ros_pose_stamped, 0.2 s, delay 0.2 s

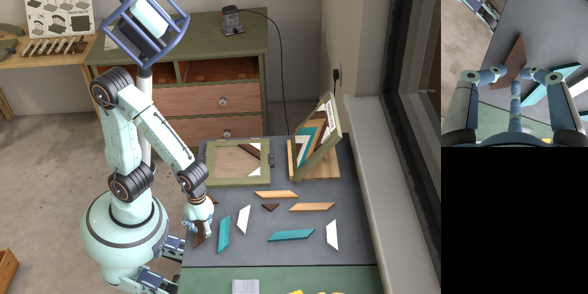R 263 -71 24, -2 0 -100, 97 26 -2, 24, tips 0 -23 146, 14 11 144, -15 11 144. Base. Camera 767 -947 1226, -31 69 -65, 94 32 -11
pose: {position: {x: 0.2627, y: -0.0705, z: 0.0241}, orientation: {x: -0.609, y: -0.793, z: 0.008, w: 0.009}}
gripper: {position: 0.0238}
thumb: {thumb_x: 0.0000, thumb_y: -0.0232, thumb_z: 0.1461}
index: {index_x: 0.0140, index_y: 0.0112, index_z: 0.1444}
middle: {middle_x: -0.0146, middle_y: 0.0113, middle_z: 0.1444}
base: {forward: 0.0000, left: 0.0000, turn_left: 0.000}

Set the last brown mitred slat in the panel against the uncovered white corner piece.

pose: {position: {x: 0.2651, y: -0.0630, z: 0.0458}, orientation: {x: -0.616, y: -0.787, z: 0.008, w: 0.009}}
gripper: {position: 0.0092}
thumb: {thumb_x: 0.0000, thumb_y: -0.0165, thumb_z: 0.1440}
index: {index_x: 0.0123, index_y: 0.0069, index_z: 0.1429}
middle: {middle_x: -0.0129, middle_y: 0.0072, middle_z: 0.1429}
base: {forward: -0.0001, left: 0.0000, turn_left: 0.000}
